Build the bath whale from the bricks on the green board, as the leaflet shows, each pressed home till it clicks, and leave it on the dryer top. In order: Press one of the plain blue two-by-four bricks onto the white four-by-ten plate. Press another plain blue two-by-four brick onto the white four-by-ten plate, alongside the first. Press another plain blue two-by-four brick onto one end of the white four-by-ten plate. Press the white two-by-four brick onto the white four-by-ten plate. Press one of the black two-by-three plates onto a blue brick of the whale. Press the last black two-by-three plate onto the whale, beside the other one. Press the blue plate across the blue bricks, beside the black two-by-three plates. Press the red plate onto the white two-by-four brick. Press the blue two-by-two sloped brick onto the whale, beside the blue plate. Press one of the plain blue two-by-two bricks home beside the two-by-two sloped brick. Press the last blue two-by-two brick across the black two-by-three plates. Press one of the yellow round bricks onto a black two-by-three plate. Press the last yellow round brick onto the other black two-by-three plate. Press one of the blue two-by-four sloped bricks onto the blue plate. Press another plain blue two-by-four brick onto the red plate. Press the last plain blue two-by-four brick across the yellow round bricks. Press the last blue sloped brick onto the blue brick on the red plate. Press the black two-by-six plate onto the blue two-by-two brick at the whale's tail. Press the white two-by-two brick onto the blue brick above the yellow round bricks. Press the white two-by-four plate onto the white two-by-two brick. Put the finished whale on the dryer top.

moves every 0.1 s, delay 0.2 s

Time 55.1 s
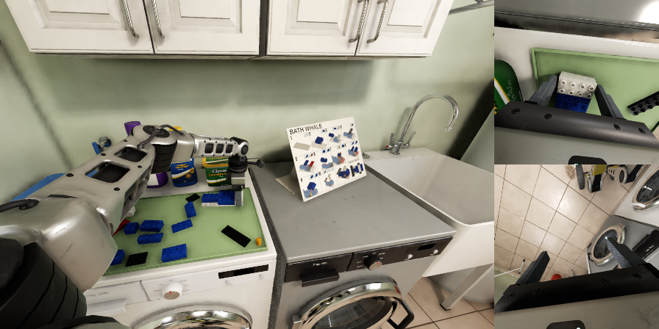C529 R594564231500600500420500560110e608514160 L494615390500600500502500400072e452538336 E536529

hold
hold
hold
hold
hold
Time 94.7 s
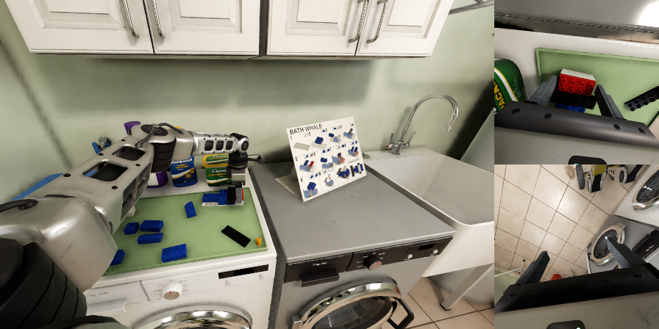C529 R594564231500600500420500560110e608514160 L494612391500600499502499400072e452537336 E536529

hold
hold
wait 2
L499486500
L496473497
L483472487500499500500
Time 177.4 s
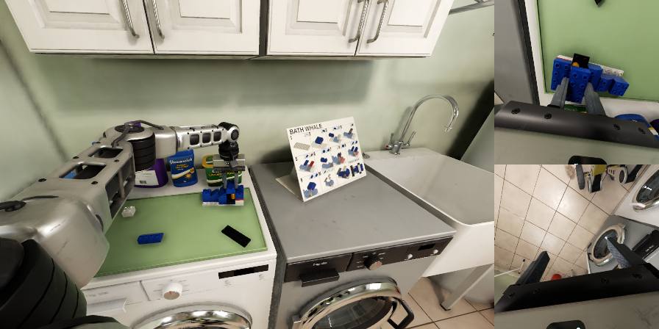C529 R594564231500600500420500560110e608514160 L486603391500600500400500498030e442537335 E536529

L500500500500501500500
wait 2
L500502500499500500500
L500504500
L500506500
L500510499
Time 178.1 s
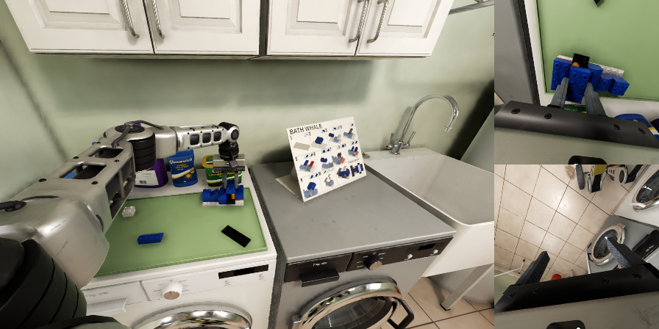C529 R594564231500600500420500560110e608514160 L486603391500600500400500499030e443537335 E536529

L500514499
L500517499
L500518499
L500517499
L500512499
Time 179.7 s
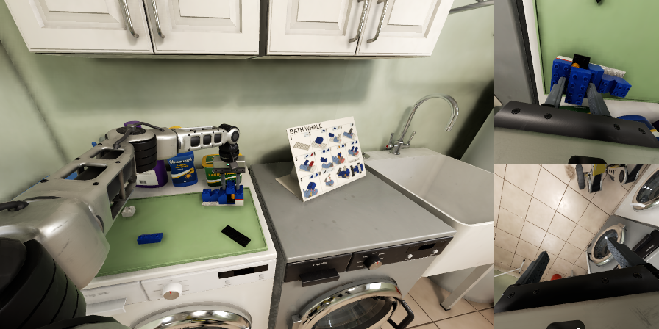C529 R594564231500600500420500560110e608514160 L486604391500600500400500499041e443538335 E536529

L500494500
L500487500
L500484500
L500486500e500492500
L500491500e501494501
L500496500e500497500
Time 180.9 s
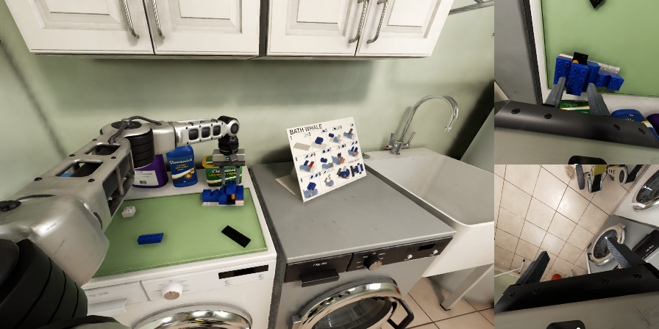C529 R594564231500600500420500560110e608514160 L486597391500600500400500499041e442535335 E536529

hold
hold
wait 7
L501502499
L501505499
L500506500
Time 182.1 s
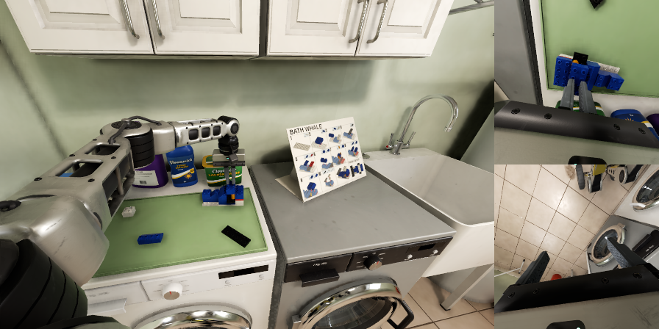C529 R594564231500600500420500560110e608514160 L486598391500600500400500499010e442535335 E536529

L500506501
L500508500
L500512500
L500516500
L500519500
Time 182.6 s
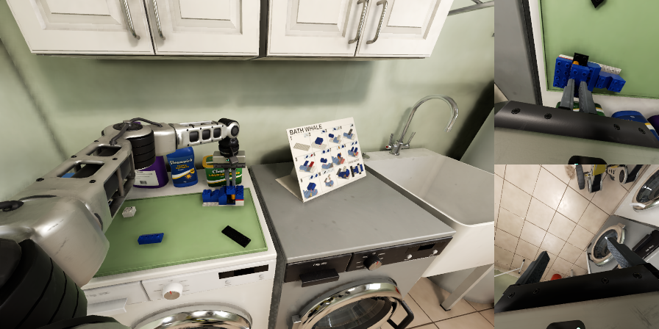C529 R594564231500600500420500560110e608514160 L487599391500600501400500499010e442536335 E536529

L500520500
L500519500
L500513500
L500507500
L500506500
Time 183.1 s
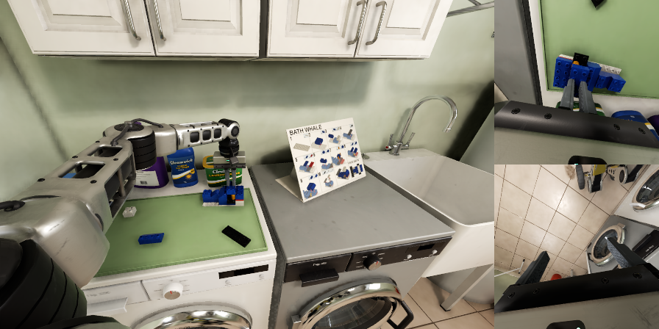C529 R594565231500600500420500560110e608514161 L487599392500600501400500499010e443536336 E536529

hold
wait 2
L500501500
L500497500
L500495500
hold
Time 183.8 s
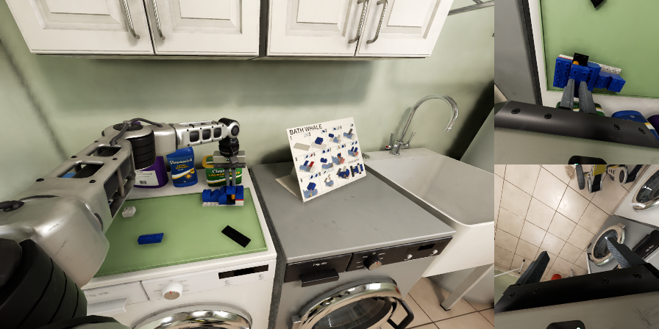C529 R594564231500600500420500560110e608514160 L487599391500600500400500499010e442536335 E536529

L500498500
hold
hold
hold
L500500500500500500533
hold
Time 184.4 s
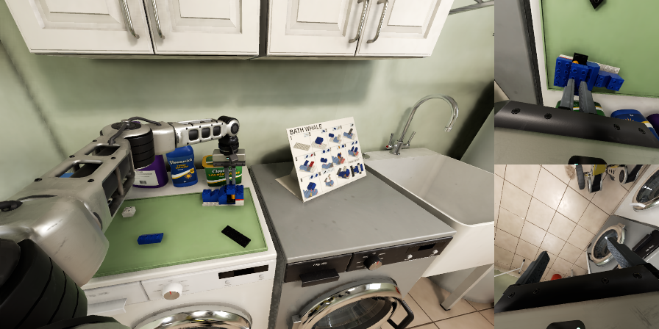C529 R594564231500600500420500560110e608514160 L486597391500600500400500499010e442535335 E536529

hold
hold
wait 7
L500505500
L500510500
L500513500
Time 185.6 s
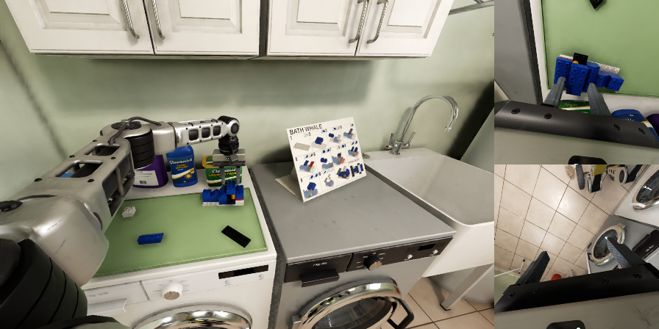C529 R594564231500600500420500560110e608514160 L486598391500600500400500499043e442535335 E536529

L500512500
L500508500
L500504500
hold
hold
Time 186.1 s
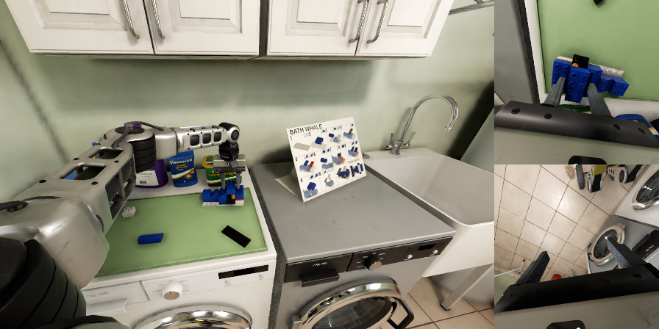C529 R594564231500600500420500560110e608514160 L486603391500600500400500499043e442538335 E536529

hold
L500500500500500500460
L500500500500500500460
L500500500500500500465
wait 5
L500495500e500495501
L500490500e500492499
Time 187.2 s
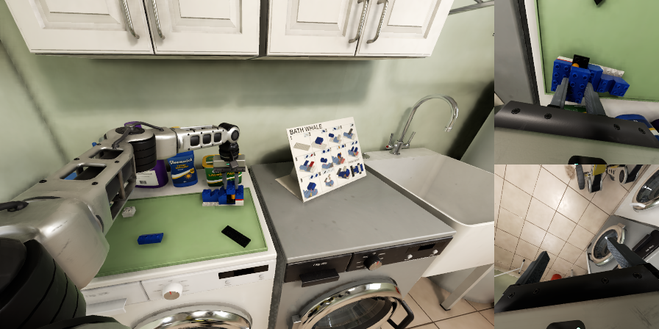C529 R594564231500600500420500560110e608514160 L486603391500600500400500499030e442538335 E536529

L500487500
L500489500
L500492500
L500496500
hold
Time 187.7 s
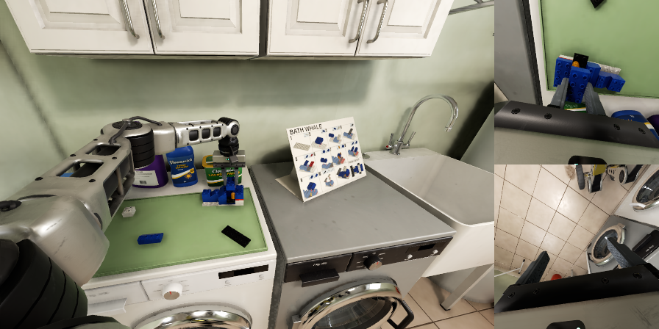C529 R594564231500600500420500560110e608514160 L486599391500600500400500499030e442535335 E536529

hold
L500509500
L500517500
L500514500
L500506500
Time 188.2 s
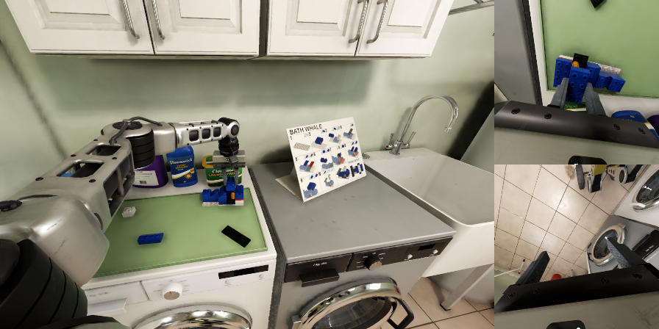C529 R594564231500600500420500560110e608514160 L486600391500600500400500499030e442535335 E536529

hold
L500501500
hold
hold
hold
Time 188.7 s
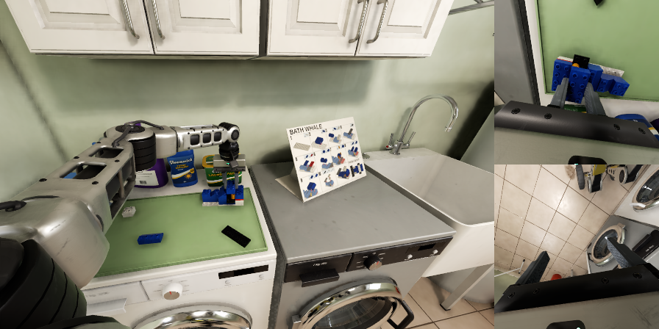C529 R594564231500600500420500560110e608514160 L487603391500600500400500499030e443537335 E536529

hold
hold
L499500501500499500500
hold
L500500500
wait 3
L500500500501501500500
hold
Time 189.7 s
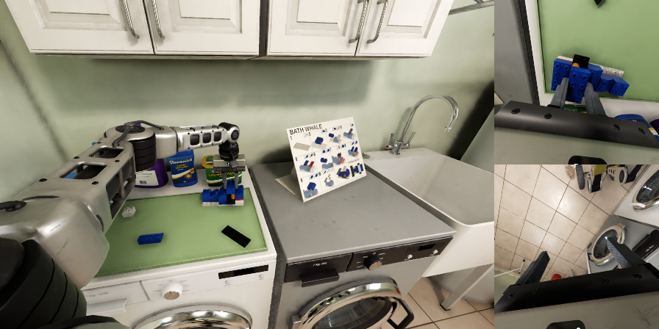C529 R594564231500600500420500560110e608514160 L486603391500600500400500498030e443537335 E536529

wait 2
L500502500
L500504500
L500507500499500500500
L500510500
L500514500
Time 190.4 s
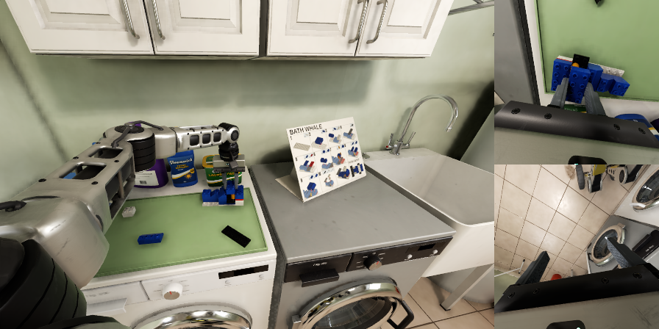C529 R594564231500600500420500560110e608514160 L486603391501600501400501499030e442537335 E536529

L500515500
L500515500
L500514500
L500508500
L500503500499500500500
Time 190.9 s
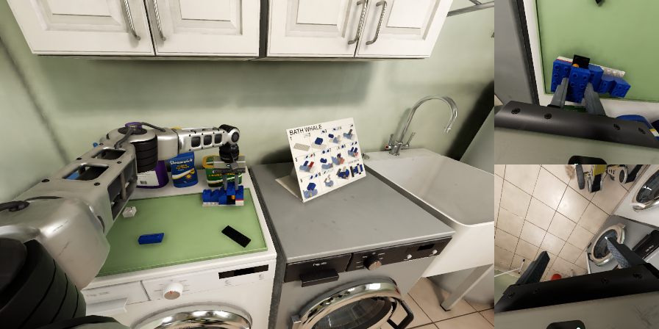C529 R594564231500600500420500560110e608514161 L487604392500600501400500499030e443538336 E536529

L500502500
hold
hold
L500505500
L500509500
L500513500
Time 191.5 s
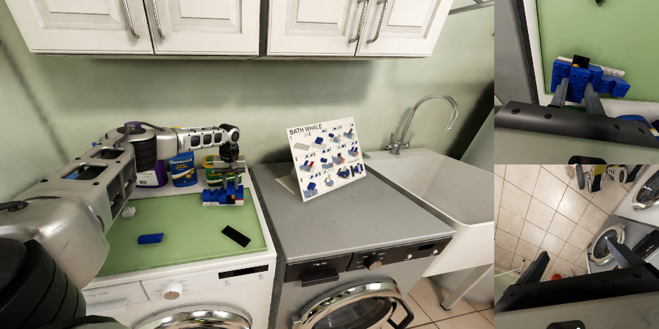C529 R594564231500600500420500560110e608514160 L486604391500600500400500499030e443538335 E536529

L500517500
L499518500
L499516500
L499510500
L499503500
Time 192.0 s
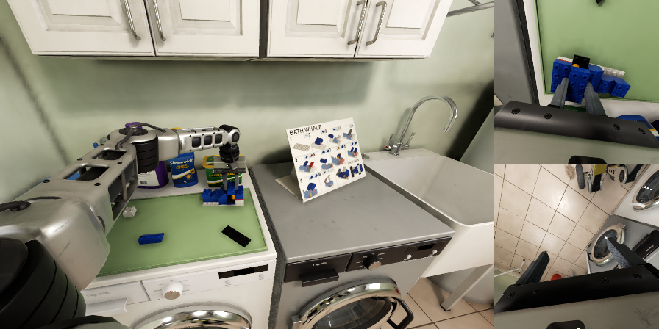C529 R594564231500600501420500560110e608514161 L487604392500600501400500498030e444538336 E536529

L500502500
hold
L500502499
hold
hold
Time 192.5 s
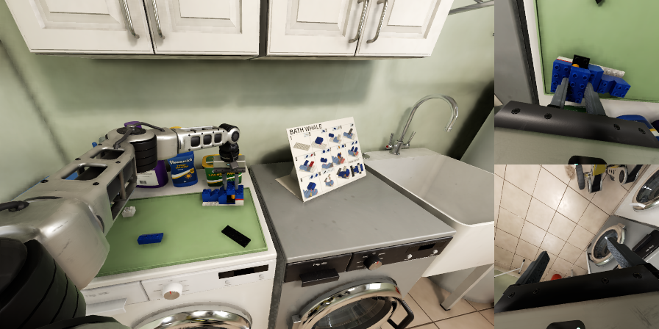C529 R594564231500600500420500560110e608514160 L486604391500600500400500499030e443538335 E536529

L500502500499500500510
L500502500499500500506
hold
hold
hold
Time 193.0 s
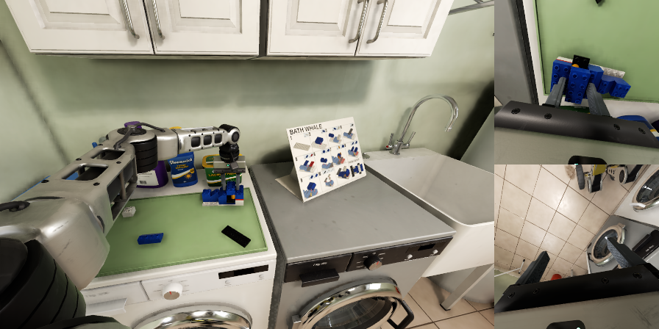C529 R594564231500600500420500560110e608514160 L486604391500600500400500499036e443538335 E536529

hold
Re500501500 L500485500e498490500
L497473497
L482475486500499500500
L466487474500498500539
L457495467500498500500
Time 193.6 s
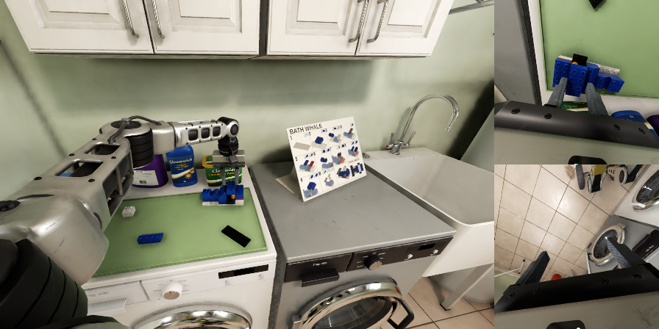C529 R594564231500600500420500560110e608514160 L485597390500600500400500499036e442535335 E536529

L456499465500498500500
L456500465500498500500
L455500465499498500500
L454500464499498500500
L455500464499498500500
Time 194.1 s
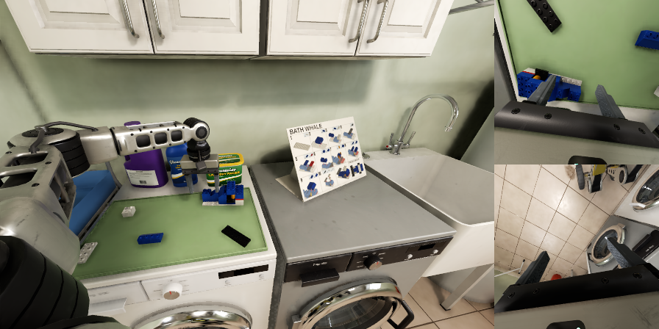C529 R594564231500600500420500560110e608514160 L463595373500600501400500495075e415535323 E536529

L455500464499498500500
L455501465499498501500e469510454
L456502465500498501500e472513452
L459506467500498500500
L469517476499498500500
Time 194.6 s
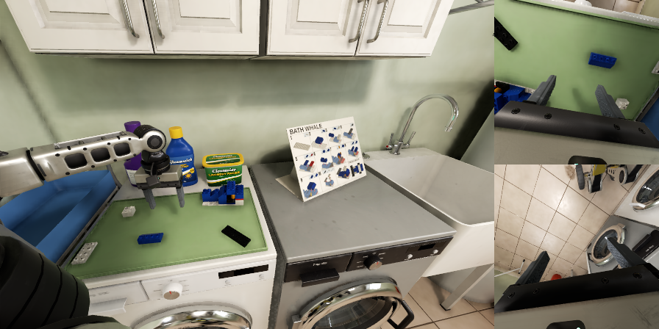C529 R594564231500600500420500560110e608514160 L439595354500600500400500491075e394539301 E536529

L481528485
L492532494
L497527498
L500516500
L500506500
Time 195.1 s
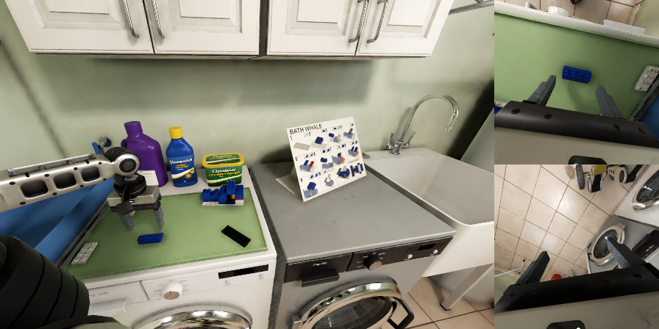C529 R594564231500600500420500560110e608514160 L427605345500600499401500489075e387542286 E536529

L500502500
hold
hold
hold
L501506500
L501513501
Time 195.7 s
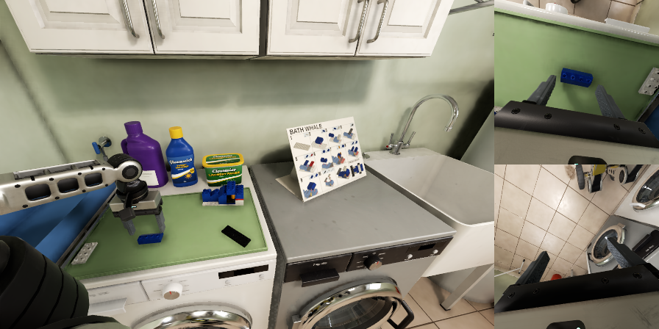C529 R594564231500600500420500560110e608514160 L427609345500600500401500489075e387541286 E536529

L500516501e501504502
L500515500e501504502
L500510500e501499503
Le500498501
L500501500
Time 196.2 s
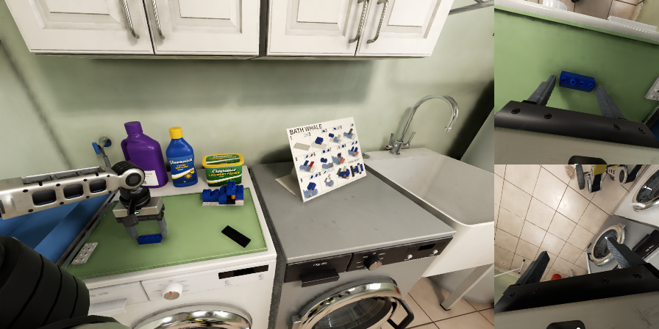C529 R594564231500600500420500560110e608514160 L427616345500600500401500489075e388542288 E536529

hold
hold
hold
L500500500500501500460
L500500500500501500460
L500500500500500500460
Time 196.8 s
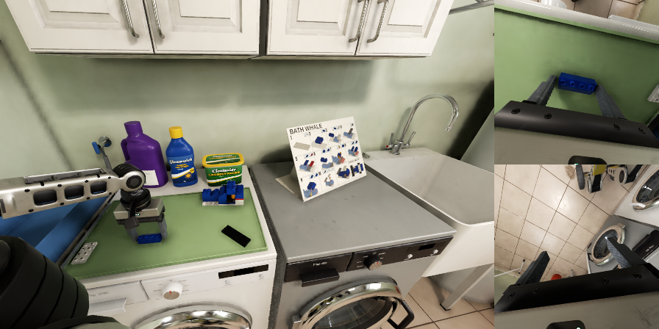C529 R594564231500600500420500560110e608514160 L427616345500600500401500489075e388541288 E536529

L500500500500500500490
L500500500500500500490
L500500500500500500490
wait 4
L500486500
L501471500
L502458501500501500500
L505452504500503500500e500502500
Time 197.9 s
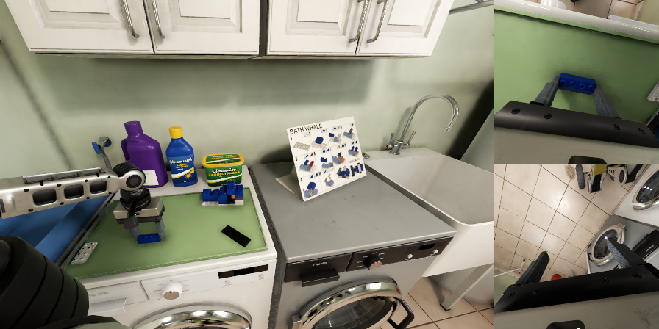C529 R594564231500600500420500560110e608514160 L427614345500600500401500490062e387541288 E536529

L513455509500509500500e505501513
L521463515500515500500e510498525
L525476518499518500500
L526487519500518500500
L526494518500518500500
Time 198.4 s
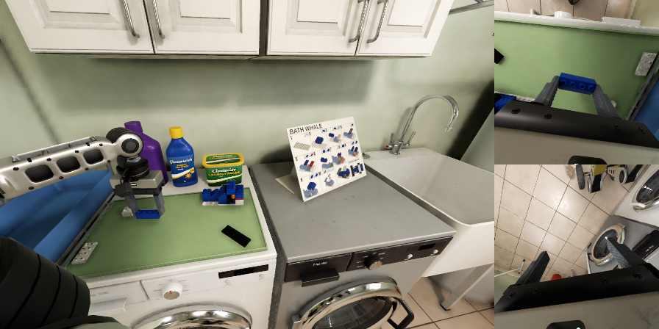C529 R594564231500600500420500560110e608514160 L432592349500600500400500502062e389541291 E536529

L527498518500519500500
L527500519500519500500
L526500519501519500500
L526500518501518500500
L526500518500518500500
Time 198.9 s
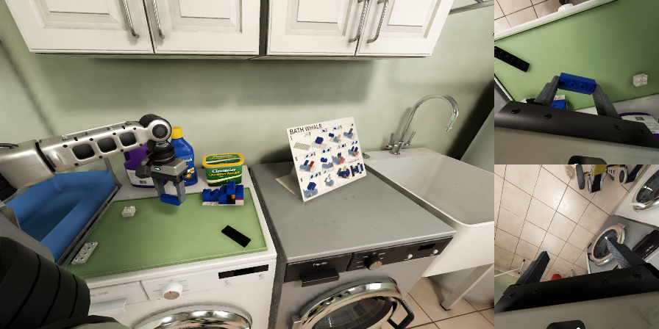C529 R594564231500600500420500560110e608514160 L445588357500600499405500533062e397538306 E536529

L526500518500519500500
L526500519500519499500
L526500519501518499500
L526500518501518500500e525493519
L527500518500519500500
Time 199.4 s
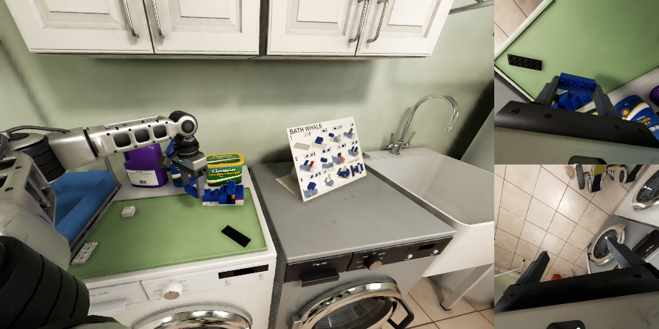C529 R594564231500600500420500560110e608514160 L460588368500600499425500566062e409535318 E536529

L527499519500519500500
L526500518500518500500
L526500518501518500500
L526500518501518500500
L526500518501519500500
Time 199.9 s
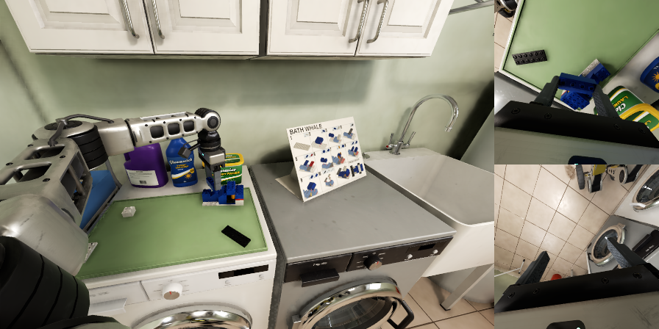C529 R594564231500600500420500560110e608514160 L474589378500600499451501587062e423533328 E536529

L526501518500519500500
L525501518500518500500
L523506517501516500500
L520513514501514500500
L513519509500509500500e519506502
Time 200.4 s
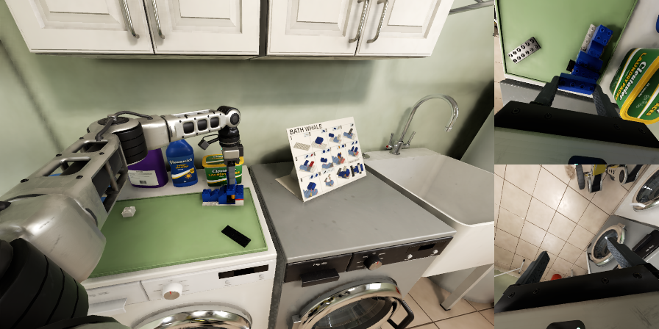C529 R594564231500600500420500560110e608514160 L489589387500600499483501599062e440533334 E536529

L506520504500504500500e510504501
L501513502e503503500
L500505500
L500501500
hold
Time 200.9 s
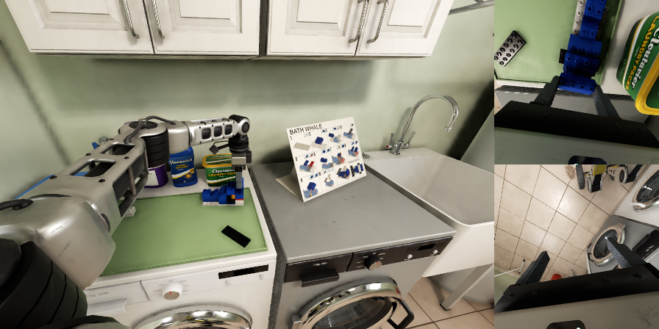C529 R594564231500600500420500560110e608514160 L494597391499600499498501600062e450535336 E536529

hold
L500503500500501500500
L500506500
L500509500
L500509500
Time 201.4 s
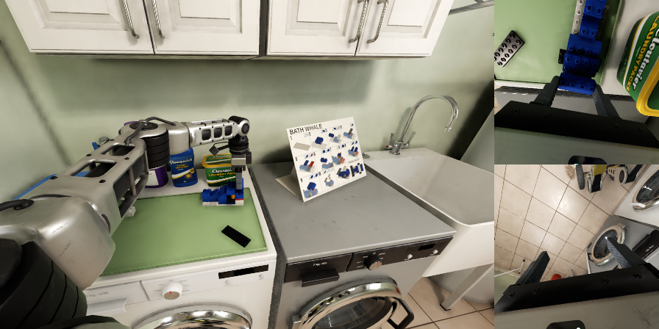C529 R594564231500600500420500560110e608514160 L494598391500600500499500600062e450536336 E536529

L499507500
L499505500
L499504500
hold
L500501500
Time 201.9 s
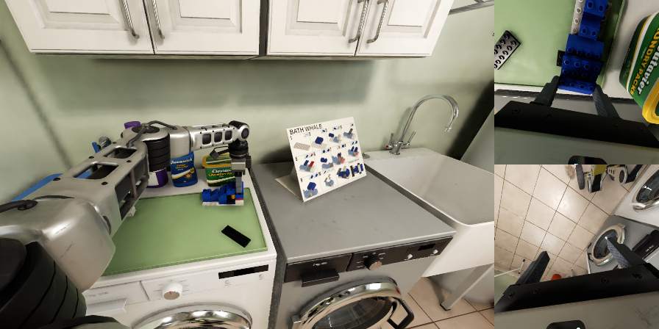C529 R594564231500600500420500560110e608514160 L494602391500600500499500600062e450538336 E536529

L500501500
hold
hold
hold
L500502500
L500504500
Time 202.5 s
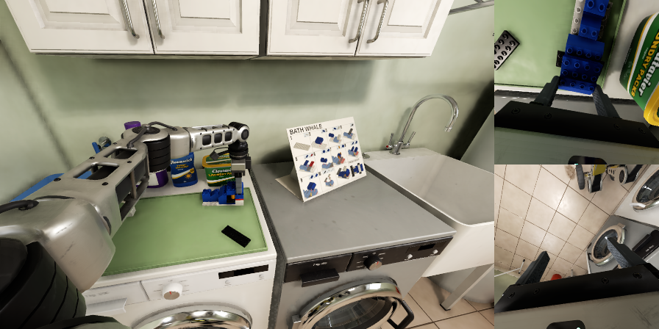C529 R594564231500600500420500560110e608514160 L494603391500600500499500600062e450538336 E536529

L500507500
L500511500
L500516500
L500520500
L500520500
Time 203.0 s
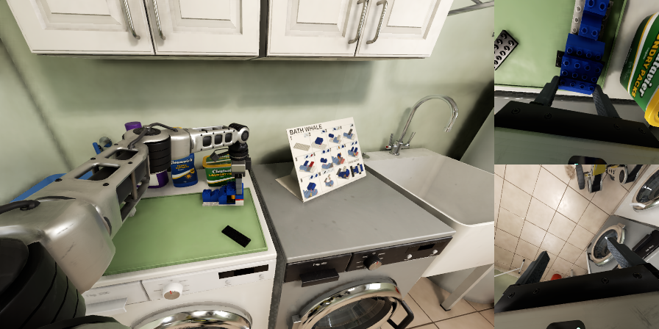C529 R594564231500600500420500560110e608514161 L494603392500600500498500600062e450539336 E536529

L500517500
L500510500
L500502500
L500501500
hold
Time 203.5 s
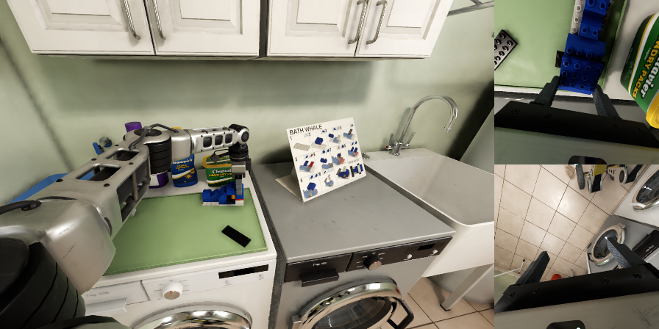C529 R594564231500600500420500560110e608514160 L494604392500600500498500600062e450539336 E536529

hold
hold
L500501500500501500510
L499501499500501500506
L499500500
hold
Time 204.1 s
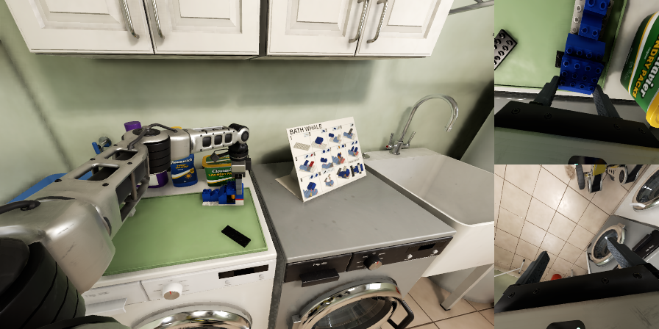C529 R594564231500600500420500560110e608514160 L494604392500600500499500600063e450539336 E536529

hold
hold
hold
L500486500
L500474497500498500500
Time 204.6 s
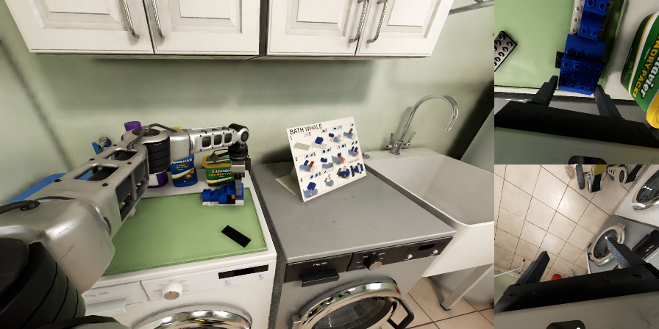C529 R594564231500600500420500560110e608514160 L494604392500600500499500600068e449539336 E536529

L500475487500492500500
L499487475500485500538e477489496
L499495469500482500500
L499499468499481500500
L499500468499481500500
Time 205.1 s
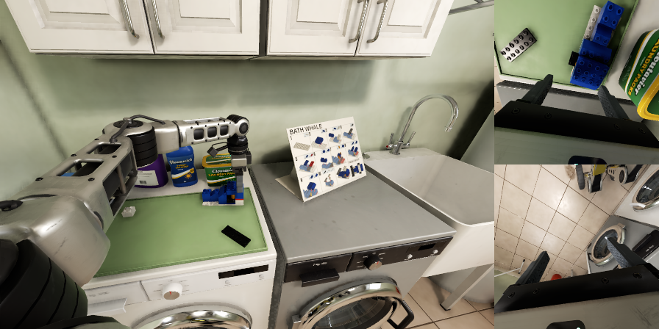C529 R594564231500600500420500560110e608514160 L494595384500600501485499599101e443534335 E536529

L499500468499481500500
L499500467500481500500
L499500467500481500500
L499500468499481500500
L499501468499481500500
